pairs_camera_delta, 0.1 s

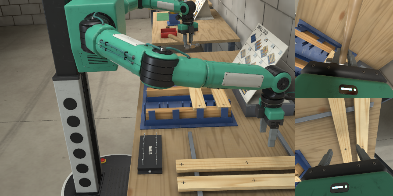R 403 128 1058, 5 90 44, -2 44 -90, 78. L 238 -317 1840, 6 89 45, 92 -23 32, 24. Base. Camera 749, -6 -89 -45

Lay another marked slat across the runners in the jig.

R: position x=-24 y=+32 z=+18 rotation rx=+0.1 ry=+0.0 rz=+0.1 | L: position x=+0 y=-1 z=-1 rotation rx=+0.0 ry=+0.0 rz=-0.1 grip=-24 | base forward=+0 left=+0 turn_left=+0.0
